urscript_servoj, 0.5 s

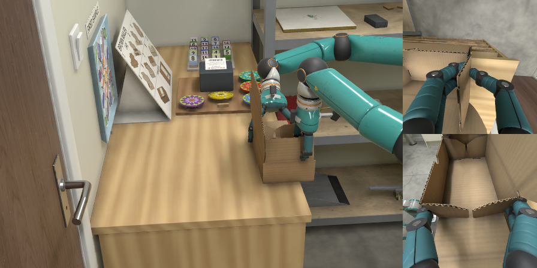R joints 94 68 -59 80 135 -62 19, 606 -119 30, 1 82 -57, 100 0 1, 126, tips 0 -73 146, 12 74 145, -12 74 146. L joints 120 54 -65 88 96 -97 -27, 567 91 86, 4 -6 -100, -1 100 -6, 0, tips 0 6 142, 12 -9 145, -12 -9 145. Torso joints 314. Base. Camera 820 1253 801, 0 -88 -48, -100 2 -4
servoj([1.6428, 1.1833, -1.0245, 1.3955, 2.3552, -1.0807, 0.3331]) # right
rq_move(0) # right
set_thumb([0.000, -0.073, 0.146]) # right
set_index([0.012, 0.074, 0.145]) # right
set_middle([-0.012, 0.074, 0.146]) # right
servoj([2.1022, 0.9368, -1.1430, 1.5415, 1.6748, -1.6946, -0.4656]) # left
rq_move(255) # left
set_thumb([0.000, 0.006, 0.142]) # left
set_index([0.012, -0.009, 0.145]) # left
set_middle([-0.012, -0.009, 0.145]) # left
set_torso([0.314])
set_base([0.000, 0.000, 0.0000])

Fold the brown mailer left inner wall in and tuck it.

servoj([1.6414, 1.1780, -1.0230, 1.3900, 2.3569, -1.0861, 0.3220]) # right
rq_move(21) # right
set_thumb([0.000, -0.048, 0.152]) # right
set_index([0.012, 0.055, 0.151]) # right
set_middle([-0.012, 0.048, 0.152]) # right
servoj([2.1025, 0.9326, -1.1440, 1.5400, 1.6731, -1.6936, -0.4634]) # left
rq_move(227) # left
set_thumb([0.000, 0.017, 0.144]) # left
set_index([0.012, -0.018, 0.146]) # left
set_middle([-0.012, -0.017, 0.146]) # left
set_base([0.000, 0.000, 0.0002])
